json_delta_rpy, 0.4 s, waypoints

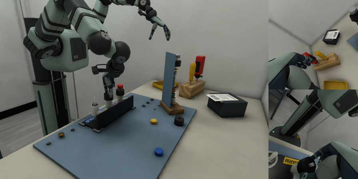R 430 -263 111, 0 -1 -100, -67 74 -1, 21, tips 12 16 104, 12 62 106, 5 36 61, -8 34 55. L 571 115 318, 0 0 -100, -100 0 0, 81, tips 13 10 103, 18 -89 104, 3 -89 105, -11 -90 102. Base. Camera 691 -817 352, -25 91 -34, 96 27 2

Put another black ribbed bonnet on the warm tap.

{"right": {"position": {"x": -0.4, "y": -0.3, "z": -0.1}, "rotation": {"roll": 0.3, "pitch": 0.3, "yaw": -48.4}, "grip": 0.06, "thumb": {"thumb_x": 1.0, "thumb_y": 6.6, "thumb_z": -1.0}, "index": {"index_x": 1.2, "index_y": -9.4, "index_z": -1.9}, "middle": {"middle_x": 0.0, "middle_y": 0.0, "middle_z": -2.6}, "ring": {"ring_x": 0.0, "ring_y": -0.6, "ring_z": -0.9}}, "left": {"position": {"x": -0.3, "y": -1.0, "z": 0.2}}}
